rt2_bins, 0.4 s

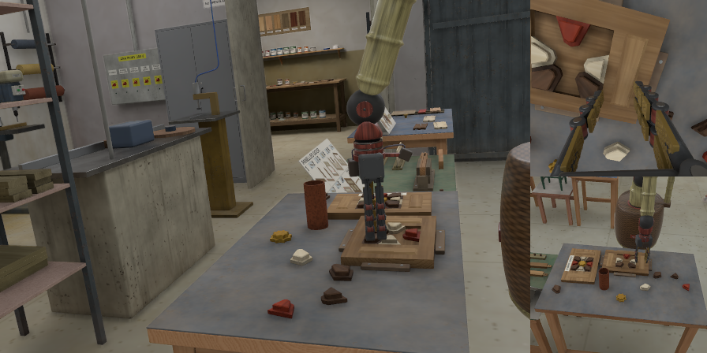R 463 84 76, 0 0 -100, -37 93 0, 49. Base. Camera 171 1156 469, 45 -86 -22, -89 -44 -11

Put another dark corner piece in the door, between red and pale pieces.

0 155 192 122 126 128 209 133 128 128 128
